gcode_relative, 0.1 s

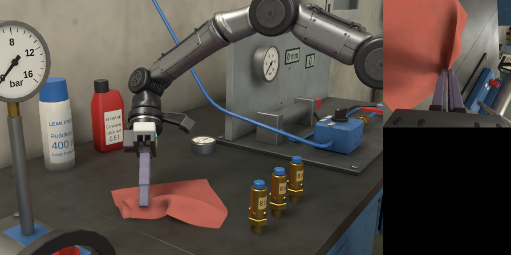R 442 246 21, -42 51 -75, -48 58 66, 3. Camera -49 746 361, 59 -76 -28, -79 -61 0

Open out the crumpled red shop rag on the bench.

G91 G1 X-3.9 Y5.9 Z-0.3 A-2.3 B-1.8 C-0.8 S5.6
